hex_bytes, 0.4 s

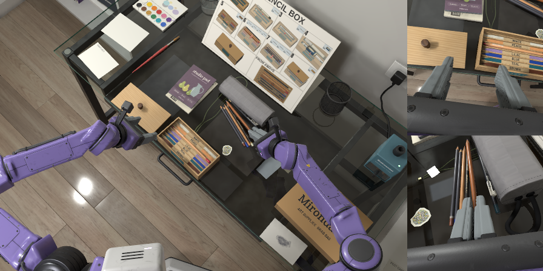R 175 1277 531, -44 64 62, 82 0 58, 7. L -172 1179 503, 46 76 45, 70 -1 -71, 63. Base. Camera 2058, 1 93 38, 100 -1 0

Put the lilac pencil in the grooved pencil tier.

9563A374E8C07BC762FFF800800800800800800539800800800
